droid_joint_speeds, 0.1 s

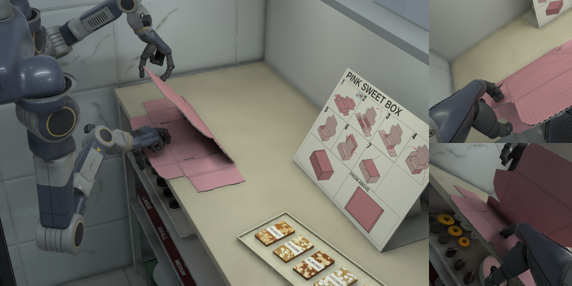R joints -19 -2 -39 99 -45 -49 50, 390 109 -9, 41 17 -89, 83 34 45, 94, tips 15 -8 124, 23 101 125, 6 101 125, -10 40 66, -21 39 60. L joints 61 66 -62 102 67 -100 31, 453 264 163, -32 -14 -94, -95 3 32, 54, tips 15 -11 125, 24 -79 125, 6 -81 125, -10 -40 66, -21 -39 59. Torso joints 603. Base. Camera -31 -1352 984, 33 78 -54, 92 -39 0

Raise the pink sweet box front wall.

[0.00, 0.01, -0.01, 0.05, 0.03, -0.05, -0.04, 0.18, 0.000, 0.000, 0.000, 0.000, 0.000, 0.000, 0.000, 0.000, 0.000, 0.000, 0.000, 0.000, 0.000, 0.000, 0.000, -0.52, 0.45, 0.10, -0.78, 0.02, 0.19, -0.16, 0.61, 0.000, -0.034, -0.010, 0.000, 0.038, 0.000, 0.000, -0.034, 0.000, 0.000, 0.000, 0.000, 0.000, 0.000, 0.000, -0.017, 0.000, 0.000, 0.00]
